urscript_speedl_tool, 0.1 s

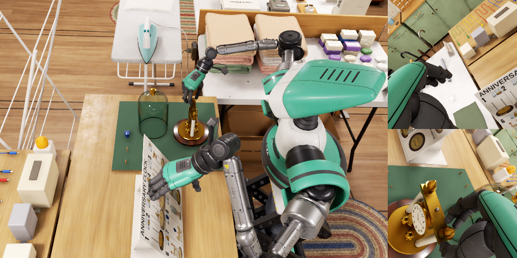R 81 1149 1241, 0 100 1, -69 1 -72, 27, tips 15 26 124, 24 68 125, 6 68 125, -10 40 66, -21 39 60. L 14 844 563, 0 100 0, 100 0 4, 96, tips 15 12 123, 21 -106 124, 4 -106 125, -13 -107 122, -28 -104 102. Base. Camera 1336, 5 73 68, 100 -7 0

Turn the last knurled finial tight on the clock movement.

speedl(in_tool([0.001, 0.001, -0.005, -0.05, -0.01, -2.03]), a=5) # right
rq_move(183) # right
set_thumb([0.000, 0.000, 0.000]) # right
set_index([0.000, 0.000, 0.000]) # right
set_middle([0.000, 0.000, 0.000]) # right
set_ring([0.000, 0.000, 0.000]) # right
set_little([0.000, 0.000, 0.000]) # right
speedl(in_tool([0.000, 0.000, 0.000, 0.00, 0.00, 0.00]), a=5) # left
rq_move(0) # left
set_thumb([0.000, 0.000, 0.000]) # left
set_index([0.000, 0.000, 0.000]) # left
set_middle([0.000, 0.000, 0.000]) # left
set_ring([0.000, 0.000, 0.000]) # left
set_little([0.000, 0.000, 0.000]) # left
set_base([0.000, 0.000, 0.00])
